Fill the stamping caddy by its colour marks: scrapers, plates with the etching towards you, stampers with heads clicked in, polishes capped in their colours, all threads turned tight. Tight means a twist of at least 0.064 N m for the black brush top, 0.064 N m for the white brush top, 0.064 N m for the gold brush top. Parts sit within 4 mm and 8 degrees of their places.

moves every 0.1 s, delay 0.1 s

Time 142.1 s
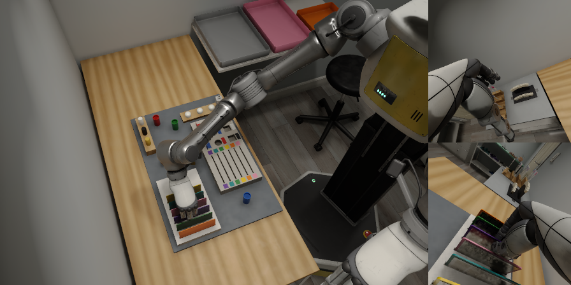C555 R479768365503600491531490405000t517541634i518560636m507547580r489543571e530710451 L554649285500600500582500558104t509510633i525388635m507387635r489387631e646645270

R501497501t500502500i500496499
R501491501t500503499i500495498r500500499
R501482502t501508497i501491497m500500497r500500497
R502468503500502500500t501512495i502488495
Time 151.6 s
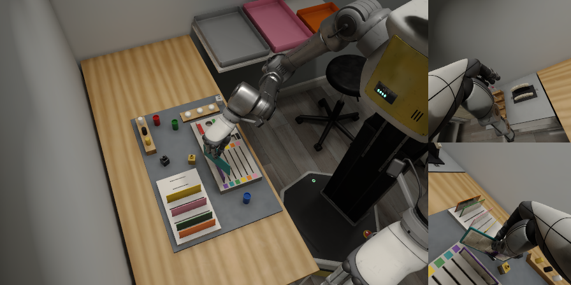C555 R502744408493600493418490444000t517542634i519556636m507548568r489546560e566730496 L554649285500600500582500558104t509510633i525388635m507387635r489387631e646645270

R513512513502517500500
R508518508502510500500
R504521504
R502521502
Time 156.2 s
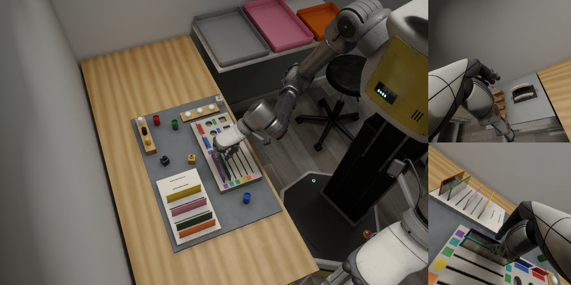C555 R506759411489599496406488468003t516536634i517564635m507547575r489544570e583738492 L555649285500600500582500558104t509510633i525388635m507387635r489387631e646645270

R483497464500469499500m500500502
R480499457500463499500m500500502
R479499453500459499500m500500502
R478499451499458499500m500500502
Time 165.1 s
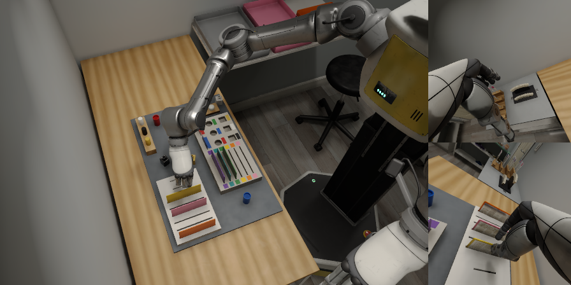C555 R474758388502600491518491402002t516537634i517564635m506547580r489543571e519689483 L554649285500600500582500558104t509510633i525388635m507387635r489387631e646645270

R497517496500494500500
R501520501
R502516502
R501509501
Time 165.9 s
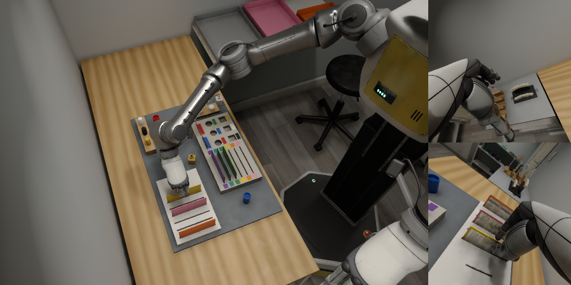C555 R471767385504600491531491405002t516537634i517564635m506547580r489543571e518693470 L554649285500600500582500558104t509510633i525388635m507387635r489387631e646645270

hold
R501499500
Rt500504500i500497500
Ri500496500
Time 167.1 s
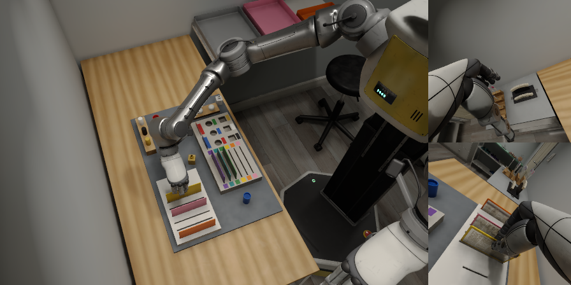C555 R471761384503600491531491405000t517543634i518558635m506547579r489544570e518691472 L554649285500600500582500558104t509510633i525388635m507387635r489387631e646645270

R514462511500507500500t501511496i501490496m500500497r500500497
R524469519500513500500t501510496m500500497r500500497
R533478526500519500500t501510496m500500497r500500497
R540488531500526500500t501510497m500500497r500500497
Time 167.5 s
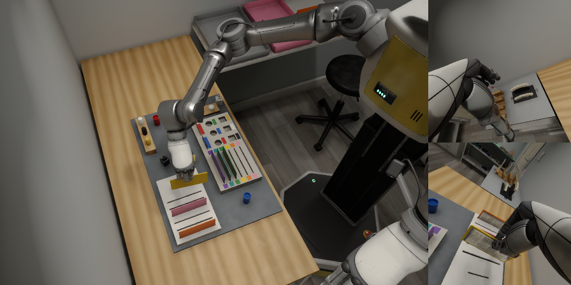C555 R478748390501600492517492402000t517544634i518558635m507548575r489544566e517683487 L554649285500600500582500558104t509510633i525388635m507387635r489387631e646645270

R544495531499531499500t501510497m500500497r500501497
R546499529499535499500e539525549
R545500528499538500500t501510496m500500497r500501497e549545539
R544501529499544500500t501510496m500500497e557559527
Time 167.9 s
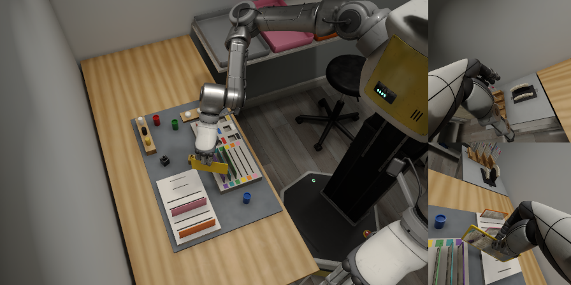C555 R497745403498600492471492405000t517544634i518558635m507548571r489544563e529684512 L554649286500600500582500558104t509510633i525388635m507387635r489387631e646645270

R543501530500549500500t501510496r500501498e561567512
R539500529500549501500t501510497m500501498e558566495
R533499525500546501500t501510497r500502499e549558483
R524502518501534501500t501510497
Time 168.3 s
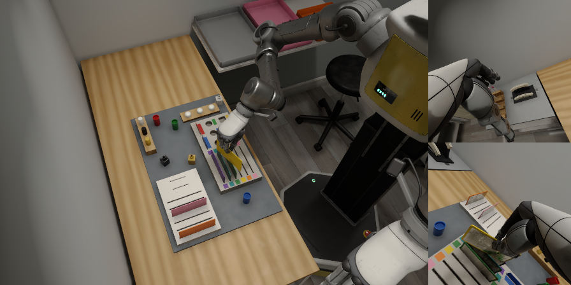C555 R514745414493600493418490444000t517544634i518558635m507548568r489546561e554709518 L554649285500600500582500558104t509510633i525388635m507387635r489387631e646645270

R515507511502521500500t501510496
R507515505502511500500t501510496
R503522503t501510496
R502521501t501510497
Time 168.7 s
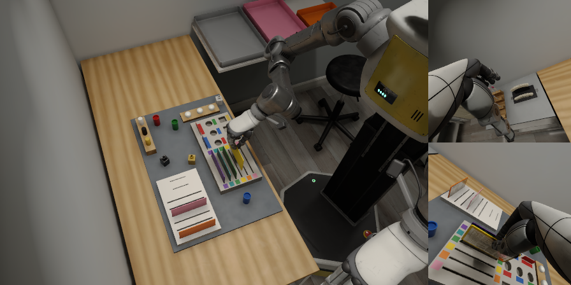C555 R519749418491600496405490469000t517544634i518558635m507549568r489547560e566721513 L554649285500600500582500558104t509510633i525388635m507387635r489387631e646645270

R501516501t501510497
R501509501t501510497
Rt501511496
Rt501510496
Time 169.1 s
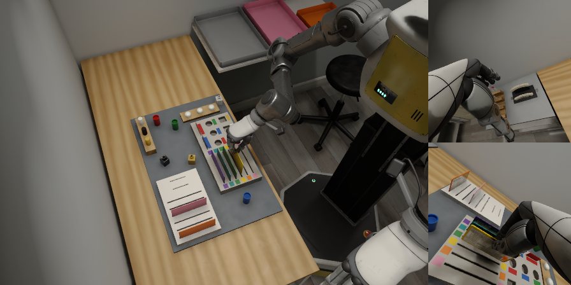C555 R519755419491600497405491469000t517544634i518558635m507549568r489547560e569723513 L554649285500600500582500558104t509510633i525388635m507387635r489387631e646645270

Rt501510496
Rt501510497
R501501500501499500500t501510497
R501505500502498500500t501510497
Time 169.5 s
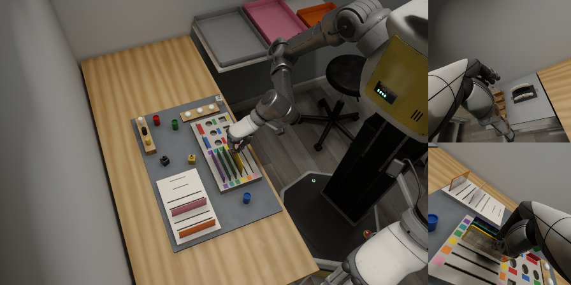C555 R519755418491600497405491469000t517544634i518557635m507549568r489547560e569723513 L554649285500600500582500558104t509510633i525388635m507387635r489387631e646645270

R501508501t501511496
R501509501t501510496e499499500
R501508501t501510496
R501506500t501510496
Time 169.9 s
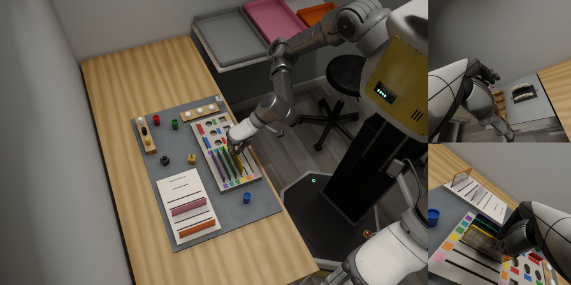C555 R519759419491600499406491468000t517544634i518558635m507549568r489547560e569723513 L554649285500600500582500558104t509510633i525388635m507387635r489387631e646645270

R501504500t501510497
R501504501t501510497
R501504501t500510497
R501504500t501511496
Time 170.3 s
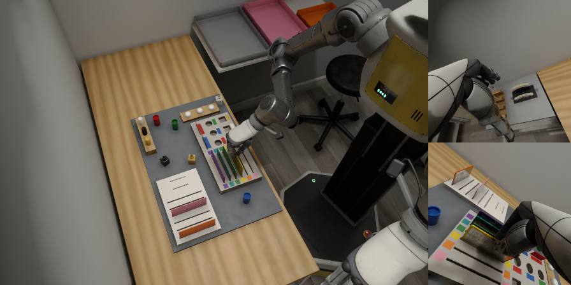C555 R519761419491600499406491468000t517544634i518557635m507549568r489547560e570723513 L554649285500600500582500558104t509510633i525388635m507387635r489387631e646645270

R501503500t501511496
Rt500510496
Rt500510496
Rt500510497
Rt500509497i501491497
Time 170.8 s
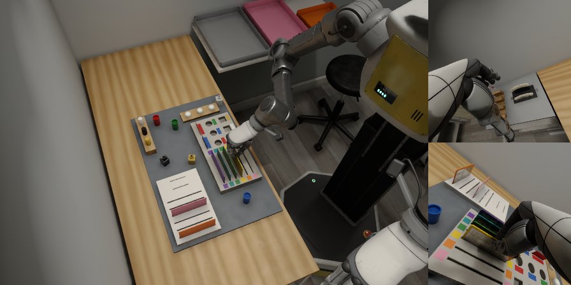C555 R519763418491600498406491468000t517544634i518557635m507549568r489547560e571724513 L554649285500600500582500558104t509510633i525388635m507387635r489387631e646645270

R501503501t500504499i501496499
R501508501t500500499i500501500
R501510501t500499500
R501509500
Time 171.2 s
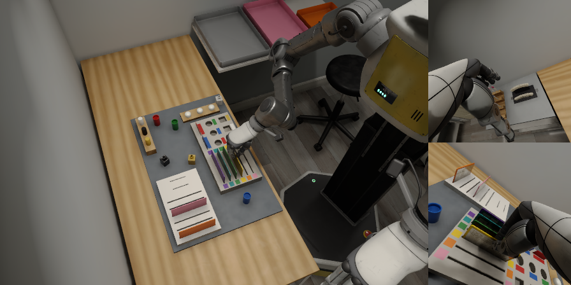C555 R519764419491600499406491468000t517543634i518558635m507549568r489547560e571724513 L554649285500600500582500558104t509510633i525388635m507387635r489387631e646645270

R501505500t500499500i500501500
Rt500498500i500502500
R501497501t499497500i499504500
R501493501m500500501
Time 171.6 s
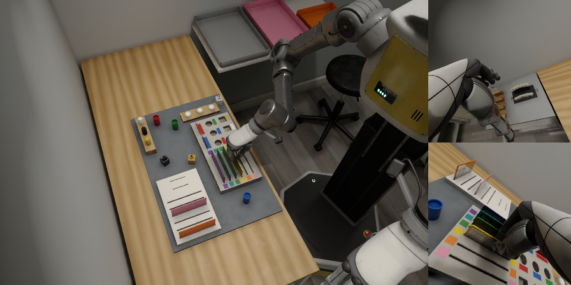C555 R519767418491600499406491468000t517541634i518560635m507549568r489547560e572724513 L554649285500600500582500558104t509510633i525388635m507387635r489387631e646645270

R500487500m500501504r500498505
R500481500t500498500i500502500m500499507
R498482494500496500500m500496506r500499506e484494497
R494488487500491500500m500498506r500499506e477491496
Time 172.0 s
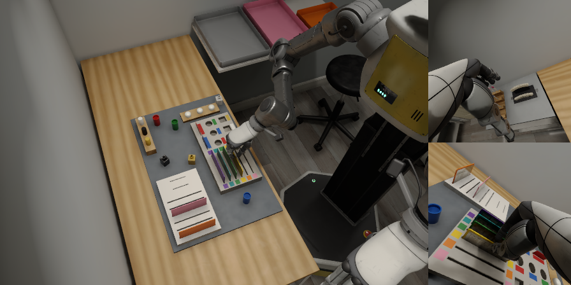C555 R519762418491600498406491468001t517538634i517563635m507549572r489545564e571724513 L554649285500600500582500558104t509510633i525388635m507387635r489387631e646645270

R486495474500482500500m500500505r500499505
R480498461500474500500r500499504
R475499450499466499500
R472499444499462499500m500500501
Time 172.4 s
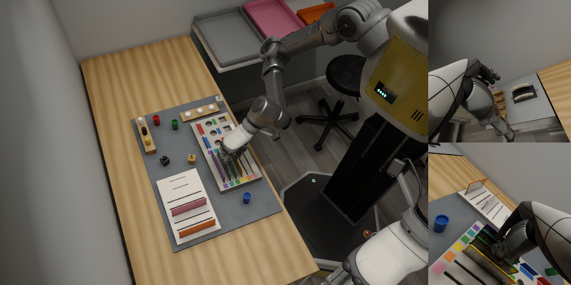C555 R513759408492600497417491445002t516537634i517564635m507547579r489544570e558719510 L554649285500600500582500558104t509510633i525388635m507387635r489387631e646645270

R471498442499460500500
R471498441498460499500
R471497444498461499500
R472497447498464499500
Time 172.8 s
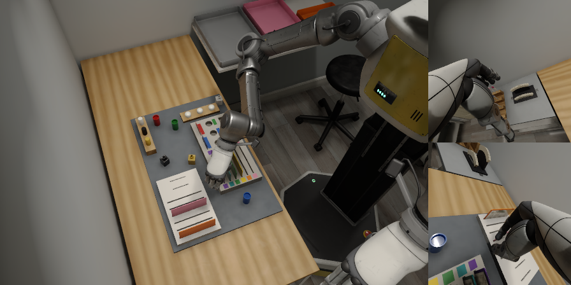C555 R501760383496600494459493409002t516537634i517564635m507547580r489544571e533704496 L554649285500600500582500558104t509510633i525388635m507387635r489387631e646645270

R472497450498466499500
R472496452499468500500
R477495456499472500500
R486496466499478500500
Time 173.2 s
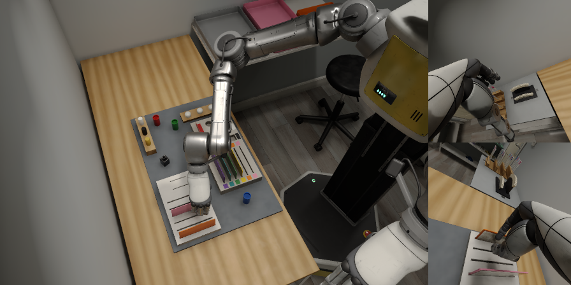C555 R488760362501600492509492401002t516537634i517564635m507547580r489544571e514684469 L554649285500600500582500558104t509510633i525388635m507387635r489387631e646645270

R494502479499486500500
R498511492499494500500
R501516499
R501515502500500500500
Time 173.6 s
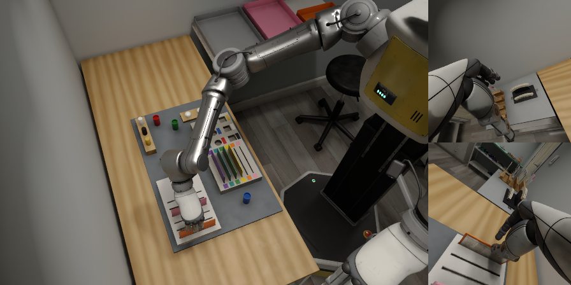C555 R484762352503600491531490405002t516537634i517564635m507547580r489544571e514685450 L554649285500600500582500558104t509510633i525388635m507387635r489387631e646645270

R500510502
R501505501
hold
hold
